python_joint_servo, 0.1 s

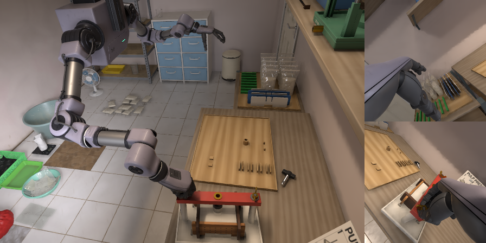R joints 8 55 85 69 -60 -25, 496 -565 185, 0 0 -100, 95 31 0, 11, tips 15 33 124, 21 58 125, 5 60 126, -11 40 59, -27 38 54. L joints -8 51 132 19 -57 39, 499 380 347, 43 0 -90, -90 0 -43, 96, tips 15 12 123, 26 -105 124, 5 -106 125, -16 -106 122, -40 -102 103. Torso joints 558. Base. Camera 665 -1043 872, -22 76 -61, 97 22 -8
right.servo_j([0.135, 0.956, 1.483, 1.207, -1.056, -0.441])
right.gripper.move(0.011)
right.move_thumb(0.015, 0.033, 0.124)
right.move_index(0.021, 0.058, 0.125)
right.move_middle(0.005, 0.060, 0.126)
right.move_ring(-0.011, 0.040, 0.059)
right.move_little(-0.027, 0.038, 0.054)
left.servo_j([-0.133, 0.892, 2.310, 0.327, -0.991, 0.674])
left.gripper.move(0.096)
left.move_thumb(0.015, 0.012, 0.123)
left.move_index(0.026, -0.105, 0.124)
left.move_middle(0.005, -0.106, 0.125)
left.move_ring(-0.016, -0.106, 0.122)
left.move_little(-0.040, -0.102, 0.103)
torso.move(0.558)
base.move(0.000, 0.000, 0.000)

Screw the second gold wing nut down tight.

right.servo_j([0.103, 0.952, 1.528, 1.112, -1.027, -0.282])
right.gripper.move(0.000)
right.move_thumb(0.019, 0.061, 0.112)
right.move_index(0.021, 0.043, 0.120)
right.move_middle(0.005, 0.044, 0.118)
right.move_ring(-0.011, 0.041, 0.057)
right.move_little(-0.027, 0.039, 0.052)
left.servo_j([-0.134, 0.892, 2.311, 0.326, -0.991, 0.675])
